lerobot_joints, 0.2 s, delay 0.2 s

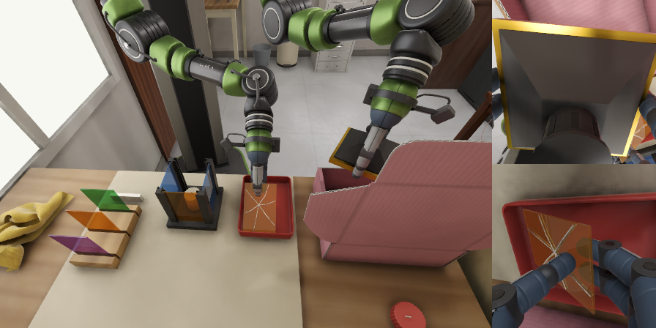R joints -44 27 59 -59 -66 -100, 607 115 76, 32 -11 -94, -88 32 -34, 1, tips 0 -7 145, 12 11 148, -12 11 148. L joints 16 32 79 36 -92 121, 670 326 200, -1 0 -100, 64 -77 0, 107, tips 0 62 146, 12 -63 147, -12 -63 147. Torso joints 695. Base. Camera 936 15 547, -66 15 -74, 26 96 -4
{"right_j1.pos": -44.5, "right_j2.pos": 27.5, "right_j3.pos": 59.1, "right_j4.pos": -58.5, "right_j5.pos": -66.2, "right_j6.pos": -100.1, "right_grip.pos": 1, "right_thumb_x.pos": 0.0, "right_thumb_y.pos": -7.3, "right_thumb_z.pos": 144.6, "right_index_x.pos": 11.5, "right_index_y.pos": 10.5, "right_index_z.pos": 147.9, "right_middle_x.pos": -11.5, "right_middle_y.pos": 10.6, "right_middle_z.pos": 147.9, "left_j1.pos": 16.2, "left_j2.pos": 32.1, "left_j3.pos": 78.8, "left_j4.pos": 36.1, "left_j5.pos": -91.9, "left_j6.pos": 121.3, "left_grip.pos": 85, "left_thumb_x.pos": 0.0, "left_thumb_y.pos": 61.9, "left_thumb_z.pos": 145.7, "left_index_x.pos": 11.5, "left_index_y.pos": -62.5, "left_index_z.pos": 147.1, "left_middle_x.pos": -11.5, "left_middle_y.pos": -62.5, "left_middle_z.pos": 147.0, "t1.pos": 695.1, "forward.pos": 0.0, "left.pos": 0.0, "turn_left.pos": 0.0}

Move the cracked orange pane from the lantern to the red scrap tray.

{"right_j1.pos": -43.4, "right_j2.pos": 28.3, "right_j3.pos": 57.9, "right_j4.pos": -53.8, "right_j5.pos": -65.9, "right_j6.pos": -102.3, "right_grip.pos": 17, "right_thumb_x.pos": 0.0, "right_thumb_y.pos": -23.6, "right_thumb_z.pos": 145.3, "right_index_x.pos": 11.5, "right_index_y.pos": 23.3, "right_index_z.pos": 146.8, "right_middle_x.pos": -11.5, "right_middle_y.pos": 23.3, "right_middle_z.pos": 146.8, "left_j1.pos": 16.2, "left_j2.pos": 32.1, "left_j3.pos": 78.9, "left_j4.pos": 36.1, "left_j5.pos": -92.0, "left_j6.pos": 121.4, "left_grip.pos": 73, "left_thumb_x.pos": 0.0, "left_thumb_y.pos": 43.1, "left_thumb_z.pos": 148.2, "left_index_x.pos": 11.5, "left_index_y.pos": -45.8, "left_index_z.pos": 148.9, "left_middle_x.pos": -11.5, "left_middle_y.pos": -45.7, "left_middle_z.pos": 148.8, "t1.pos": 695.2, "forward.pos": 0.0, "left.pos": 0.1, "turn_left.pos": 0.0}
